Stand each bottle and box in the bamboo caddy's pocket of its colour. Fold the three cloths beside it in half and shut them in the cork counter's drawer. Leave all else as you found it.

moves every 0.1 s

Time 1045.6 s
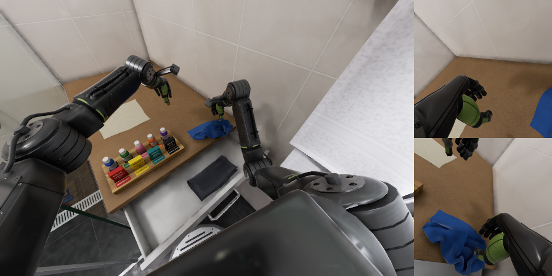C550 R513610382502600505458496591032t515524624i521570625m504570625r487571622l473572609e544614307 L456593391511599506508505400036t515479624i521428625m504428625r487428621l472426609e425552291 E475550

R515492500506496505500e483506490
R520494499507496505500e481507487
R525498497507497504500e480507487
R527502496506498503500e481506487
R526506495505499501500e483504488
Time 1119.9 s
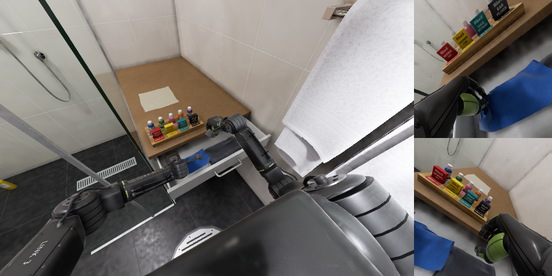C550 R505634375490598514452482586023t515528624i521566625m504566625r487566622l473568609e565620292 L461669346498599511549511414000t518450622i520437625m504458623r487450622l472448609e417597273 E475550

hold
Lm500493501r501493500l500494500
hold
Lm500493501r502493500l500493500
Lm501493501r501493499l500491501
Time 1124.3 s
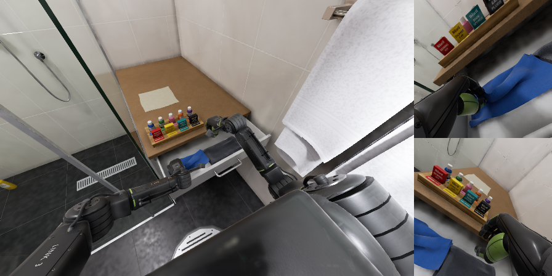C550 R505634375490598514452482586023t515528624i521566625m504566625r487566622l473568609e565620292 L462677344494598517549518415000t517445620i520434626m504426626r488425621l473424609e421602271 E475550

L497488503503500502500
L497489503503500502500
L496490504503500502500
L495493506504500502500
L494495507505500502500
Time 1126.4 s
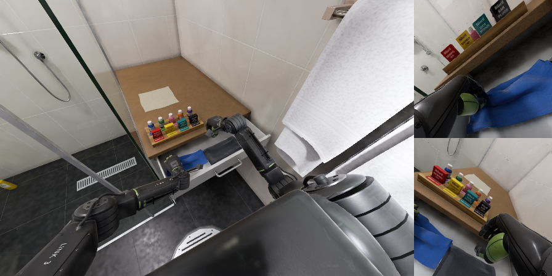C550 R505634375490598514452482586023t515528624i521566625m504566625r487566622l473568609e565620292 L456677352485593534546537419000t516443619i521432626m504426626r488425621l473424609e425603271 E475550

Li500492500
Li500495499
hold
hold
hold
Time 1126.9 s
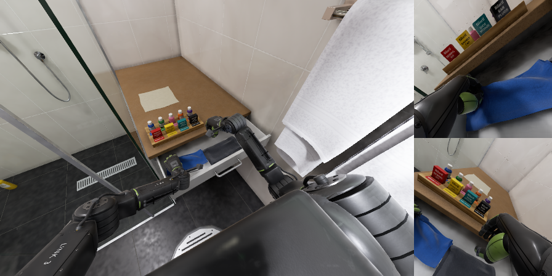C550 R505634375490598514452482586023t515528624i521566625m504566625r487566622l473568609e565620292 L456677352485593534546537419000t518428610i521418625m504425626r488425621l473424609e425603271 E475550

hold
hold
Lt497521511
Lt497522511
Lt497522510
Lt497520506
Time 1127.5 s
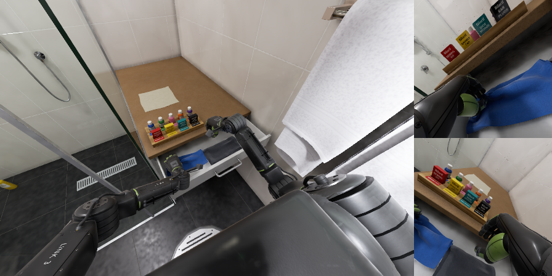C550 R505634375490598514452482586023t515528624i521566625m504566625r487566622l473568609e565620292 L456677352485593534546537419013t515450621i521420625m504425626r488425621l473424609e425603271 E475550

hold
hold
hold
hold
hold
L500494498
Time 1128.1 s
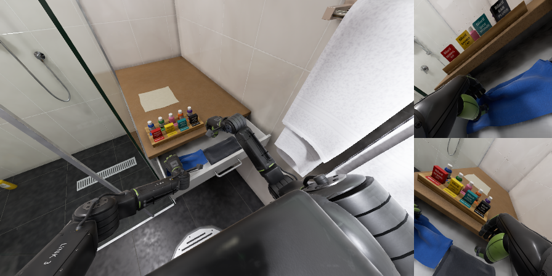C550 R505634375490598514452482586023t515528624i521566625m504566625r487566622l473568609e565620292 L456677352485593534546537419024t513462624i521420625m504425626r488425621l473424609e425603271 E475550

L501489497
L502483495501500500500
L503480494
L503479493498503499500
L504479492496506497500e480487502
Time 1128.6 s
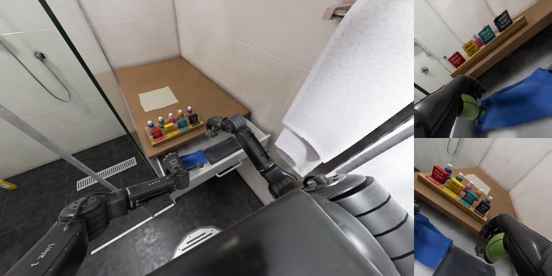C550 R505634375490598514452482586023t515528624i521566625m504566625r487566622l473568609e565620292 L458668350487594533544535417024t513462624i521420625m504426626r488425621l473424609e419601271 E475550

L503479491496506496500
L503480490495506496500
L503480491495507496500
L503479492495507495500
L502479492496508496500e481484499
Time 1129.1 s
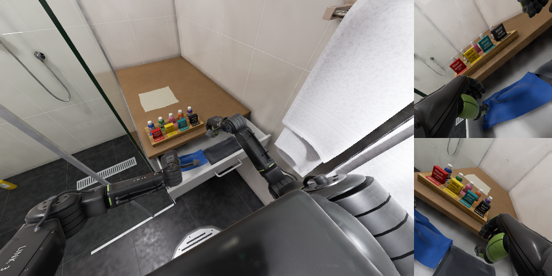C550 R505634375490598514452482586023t515528624i521566625m504566625r487566622l473568609e565620292 L460657345498597525535524410024t513462624i521420625m504426626r488425621l473424609e408594271 E475550

L501478493498509496500e481483499
L500478494498509496500
L499478494498509497500
L500478494499509497500
L500479494499508497500
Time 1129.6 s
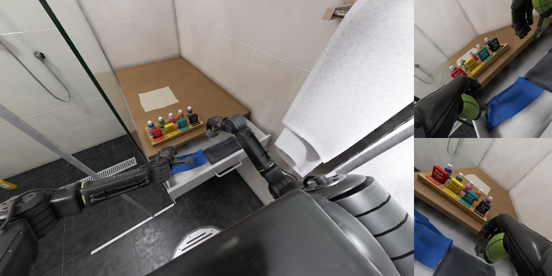C550 R505634375490598514452482586023t515528624i521566625m504566625r487566622l473568609e565620292 L460646342507597522520520404024t513462624i521420625m504426626r488425621l473424609e398585269 E475550

L500483495498506497500
L499488497499505498500
L500494498
L499497499e499495502
hold
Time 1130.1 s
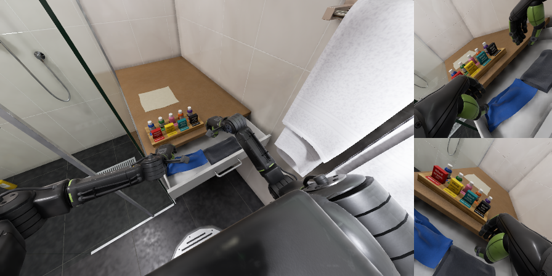C550 R505634375490598514452482586023t515528624i521566625m504566625r487566622l473568609e565620292 L460641341511597520515518403024t513462624i521420625m504426626r488425621l473424609e394581268 E475550

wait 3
L500500498
hold
hold
L499499499
hold
hold
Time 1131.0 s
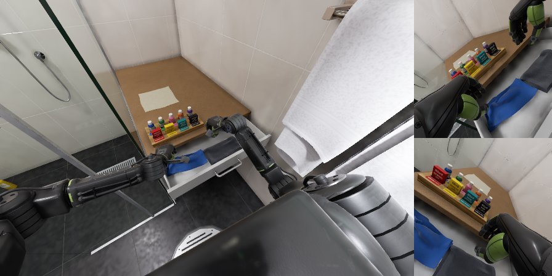C550 R505634375490598514452482586023t515528624i521566625m504566625r487566622l473568609e565620292 L460642341511597520515518403024t513462624i521420625m504426626r488425621l473424609e394581268 E475550

R498504495499500499500t500497500i500503500m500502500r500503500l500503500 L499503500499502500500t502513500i500512500m500506499r500506500l500506500
R496510491498500499500 L499508500498504501500
R494517488498500499500m500502500r500502500l500502500 L499513501497505501500m500505500l500504500
R492521485498500498500 L499515501497506501500
R491523484497500498500 L498517502497507502500
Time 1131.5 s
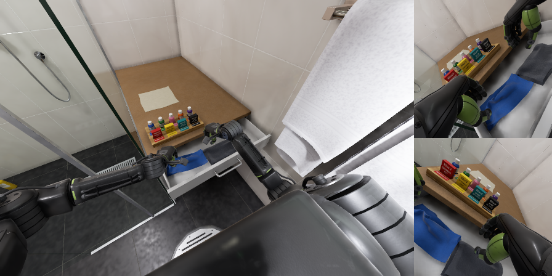C550 R502643369492599511452487587028t515525624i521569625m504568625r487569622l473571609e564622288 L460648342510598514506514401028t515475624i521432625m504432625r488431621l473429609e394581269 E475550

R492523484497500498500 L498517502496507502500
R492523485497499498500 L499517502496507502500
R492523485497499498500 L499517502497507502500e506497507
R493523486 L499518501497506501500
R494525487499500499500 L499518501498504501500
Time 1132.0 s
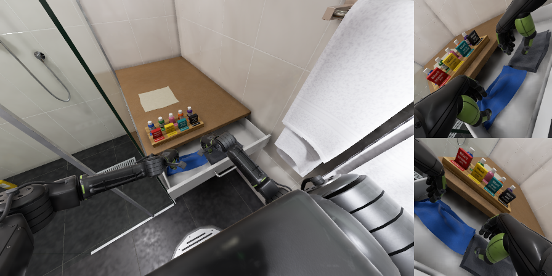C550 R498657362495600506451493587029t515525624i521569625m504568625r487569622l473571609e562625282 L459659343508599506493507400028t515475624i521432625m504432625r488431621l473429609e397581271 E475550

R494526489 L499520500
R495525491 L499520500
R496520492 L499516500
R497513495 L500510499
L500504499
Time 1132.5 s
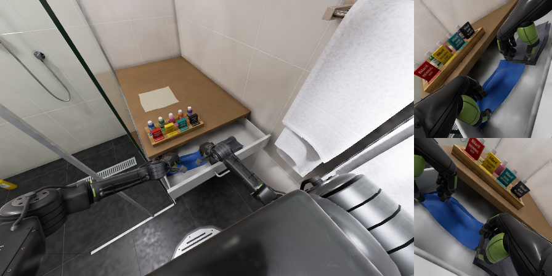C550 R496668358496600505451493587029t515525624i521569625m504568625r487569622l473571609e560626277 L459668343508600506492506401028t515475624i521432625m504432625r488431621l473429609e401586271 E475550

R500501498
R500499499
hold
hold
hold
R500502499 L499503499
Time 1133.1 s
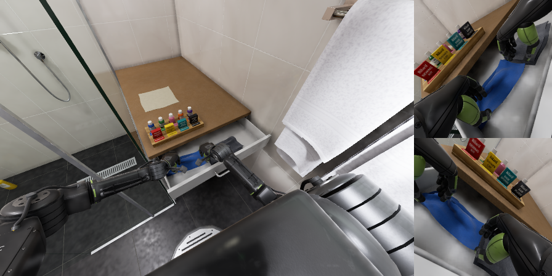C550 R496668358496600505451493587029t515525624i521569625m504568625r487569622l473571609e560626277 L459668343508600506492507401028t515475624i521432625m504432625r488431621l473429609e401587271 E475550

R500507499 L499507500
R499511499 L500510500
R499513499 L499512501
R499514499 L499514500
R500514498 L500514500e508507501
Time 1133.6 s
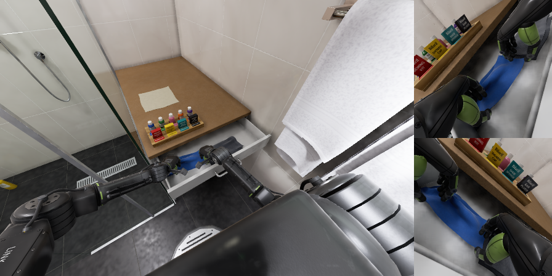C550 R495675358496600505451493587029t515525624i521569625m504568625r487569622l473571609e559627276 L459675344508600506492506400028t515475624i521432625m504432625r488431621l473429609e404591270 E475550

R500511498 L500511500e507505502
R500507499500500501500 L500507500501500501500e505504501
L500503499
R500500499
hold
R500499499
